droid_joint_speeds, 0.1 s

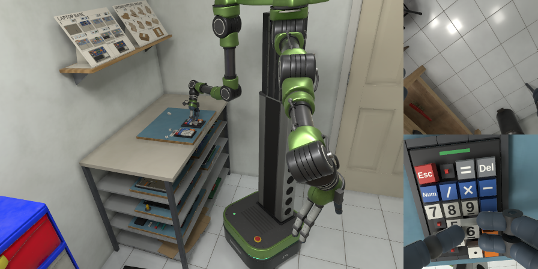R joints 78 -7 97 37 -107 68, 206 -504 56, 1 -1 -100, -77 -63 0, 11, tips 0 -14 129, 12 14 131, -12 14 130. L joints 50 78 4 -31 -107 -52, 468 760 334, 0 -1 -100, -100 0 0, 126, tips 0 75 145, 12 -74 147, -12 -74 147. Torso joints 810. Base. Camera 931 1069 906, -38 -78 -49, -87 48 -10

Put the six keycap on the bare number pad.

[-0.01, 0.00, 0.01, 0.00, 0.00, 0.01, 0.94, 0.000, 0.000, 0.000, 0.000, 0.000, 0.000, 0.000, 0.000, 0.000, 0.00, -0.01, 0.02, 0.00, -0.01, -0.01, 0.00, 0.000, 0.000, 0.000, 0.000, 0.000, 0.000, 0.000, 0.000, 0.000, 0.000, 0.000, 0.000, 0.00]
